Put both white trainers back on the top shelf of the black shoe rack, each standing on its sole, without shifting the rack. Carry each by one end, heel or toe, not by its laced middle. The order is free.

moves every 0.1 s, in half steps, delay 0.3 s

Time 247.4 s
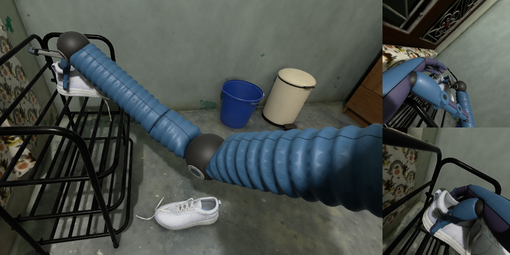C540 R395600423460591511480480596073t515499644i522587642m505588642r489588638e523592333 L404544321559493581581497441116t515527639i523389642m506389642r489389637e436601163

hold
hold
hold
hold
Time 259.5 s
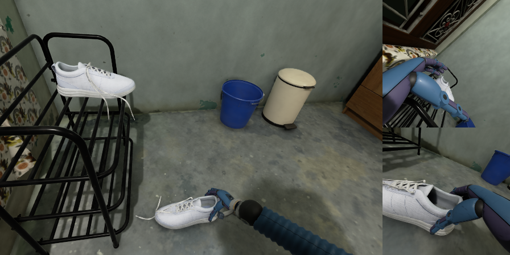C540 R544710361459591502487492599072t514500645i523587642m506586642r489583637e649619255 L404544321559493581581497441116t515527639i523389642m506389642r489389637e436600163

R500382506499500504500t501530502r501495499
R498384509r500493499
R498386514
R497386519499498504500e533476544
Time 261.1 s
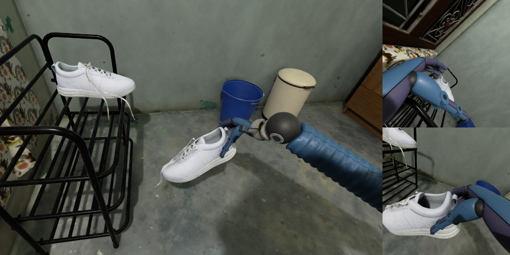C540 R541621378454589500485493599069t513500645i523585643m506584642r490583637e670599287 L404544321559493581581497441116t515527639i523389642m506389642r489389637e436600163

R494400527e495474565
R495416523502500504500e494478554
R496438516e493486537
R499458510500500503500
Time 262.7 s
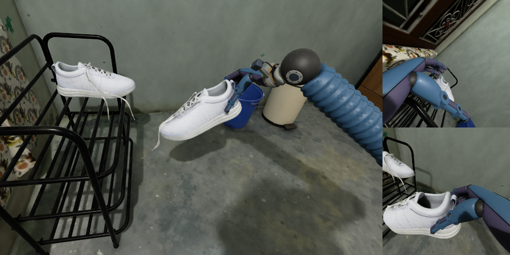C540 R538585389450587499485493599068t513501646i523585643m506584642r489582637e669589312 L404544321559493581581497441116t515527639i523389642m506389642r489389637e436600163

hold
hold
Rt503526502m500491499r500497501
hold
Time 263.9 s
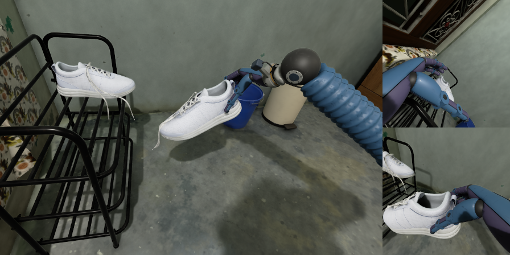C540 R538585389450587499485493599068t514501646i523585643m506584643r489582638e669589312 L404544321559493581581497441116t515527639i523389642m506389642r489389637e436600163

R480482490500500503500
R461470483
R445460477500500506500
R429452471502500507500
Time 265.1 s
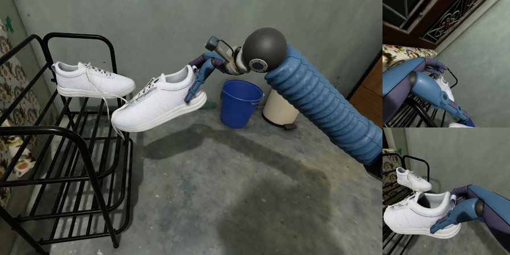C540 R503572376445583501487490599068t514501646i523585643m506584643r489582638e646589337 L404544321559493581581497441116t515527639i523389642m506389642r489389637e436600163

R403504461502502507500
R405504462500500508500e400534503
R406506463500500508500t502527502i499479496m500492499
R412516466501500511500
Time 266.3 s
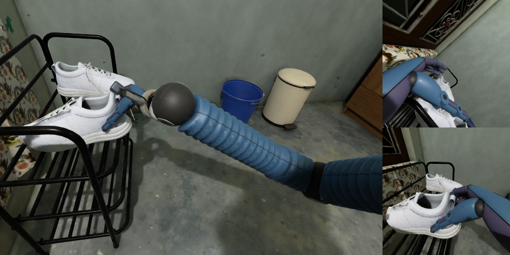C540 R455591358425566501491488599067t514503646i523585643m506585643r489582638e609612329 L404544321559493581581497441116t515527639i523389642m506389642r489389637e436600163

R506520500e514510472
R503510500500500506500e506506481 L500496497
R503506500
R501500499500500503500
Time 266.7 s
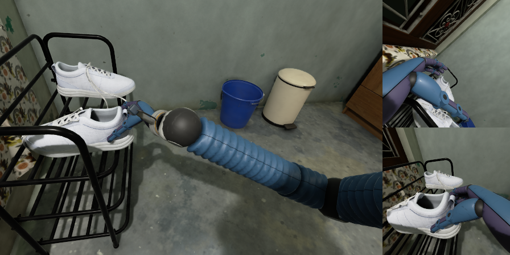C540 R457599359419559501493489599067t514503646i523585643m506585643r490582637e616615321 L404544321559493581581497441116t515527639i523389642m506389642r489389637e436600163

hold
R501494499 L501494499
hold
R501496499500500500500t501520501i499484497m500494499r500499501
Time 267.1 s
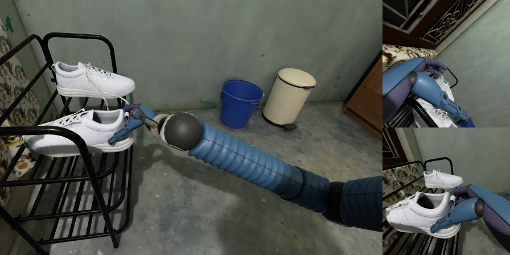C540 R457600359418558500493489599067t514503646i523585643m506585643r489582638e617615320 L404544321559493581581497441116t515527639i523389642m506389642r489389637e436600163

Rt500506501i500495500m500498500
Rt500500501i500501500m500501500r500501500
Rt501500500
Rt500500498r500501499
Ri500500499m500501500r500501500
Rt500498499i500501500m500502500r500503500
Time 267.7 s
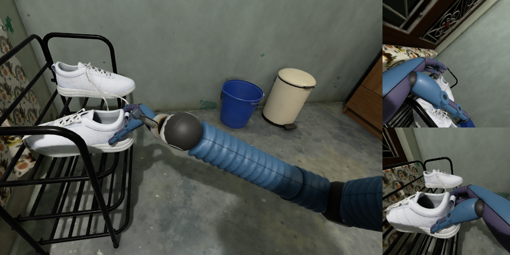C540 R457600359419558500493489599070t513501646i523587643m506586643r489583638e617615320 L404544321559493581581497441116t515527639i523389642m506389642r489389637e436600163

Rt500490498i500507499m500508499r500509500
Rt501485498i500512499m500515499r500514500
Rt501482496i500514499m501515499r500518499
Rt501489498i500507500m500507500r500511500
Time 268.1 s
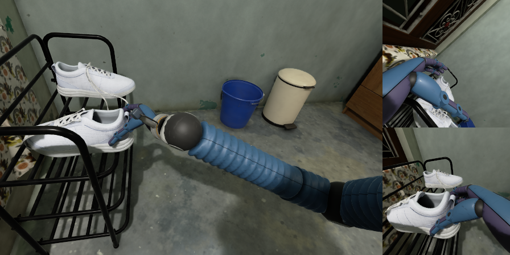C540 R457600359419558500493490599079t514496643i523591643m506589643r489586638e617615320 L404544321559493581581497441116t515527639i523389642m506389642r489389637e436600163

Rt500496499i500501500r500504500
hold
Rt500501500m500499500
R500494497t500501501
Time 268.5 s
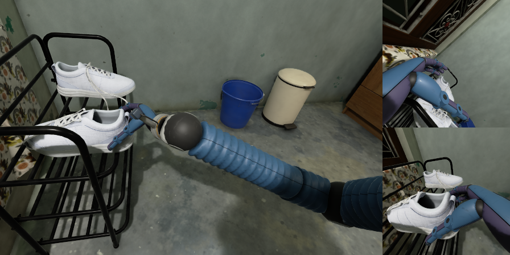C540 R457600359418558500493489599111t515478641i523605642m506604642r489604637e617615320 L404544321559493581581497441116t515527639i523389642m506389642r489389637e436600163

R501488499
R503476500
R507460498
R510444498e496488526
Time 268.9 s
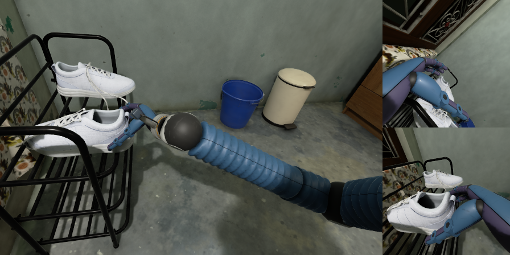C540 R457600359418558500493489599110t515479641i523603642m506603642r489604638e617615320 L404544321559493581581497441116t515527639i523389642m506389642r489389637e436600163

R516428501e497480536
R523418502e498476538
R531414507e507472539
R540418515e517466540
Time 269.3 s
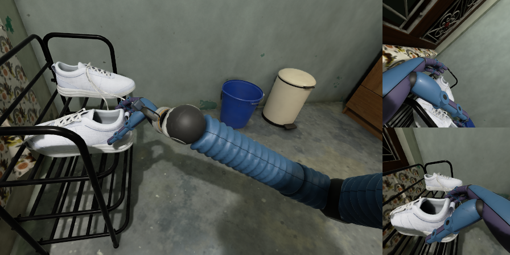C540 R459593359418558501493489599108t515480641i523603642m506603642r489604638e617614323 L404544321559493581581497441116t515527639i523389642m506389642r489389637e436600163

R548428528e532460540
R556440537e547458535
R563452547e559456527
R565458551e565456518
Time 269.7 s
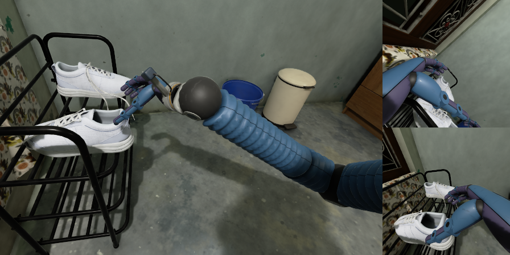C540 R465576361418558501493489599108t515480641i523603642m506603642r489604638e619607331 L404544321559493581581497441116t515527639i523389642m506389642r489389637e436600163

R560464550e560460511
R553472543e550466505
R537482531e534478501
R524484519
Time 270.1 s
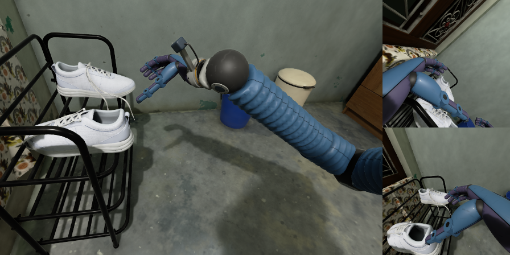C540 R478566370418558500493490599108t515480641i523603642m506603642r489604638e631598337 L404544321559493581581497441116t515527639i523389642m506389642r489389637e436600163

R512490508
hold
hold
hold
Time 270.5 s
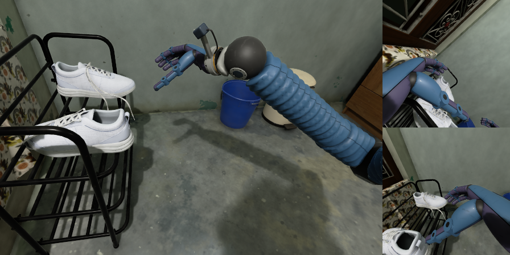C540 R487562378418558500493489599108t515480641i523603642m506603642r489604638e640592338 L404544321559493581581497441116t515527639i523389642m506389642r489389637e436600163

hold
hold
hold
hold
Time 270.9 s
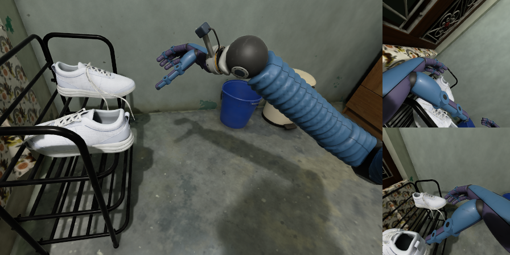C540 R487562378418558500493489599108t515480641i523603642m506603642r489604638e640592338 L404544321559493581581497441116t515527639i523389642m506389642r489389637e436600163

hold
R500496497
hold
R500496497
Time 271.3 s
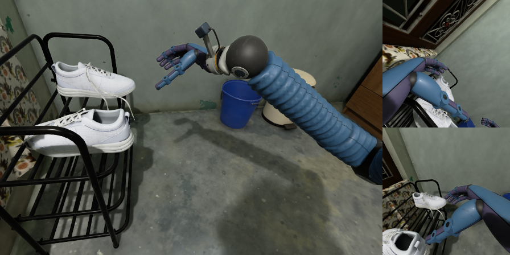C540 R487562378418558500493489599108t515480641i523603642m506603642r489604638e640592338 L404544321559493581581497441116t515527639i523389642m506389642r489389637e436600163

done
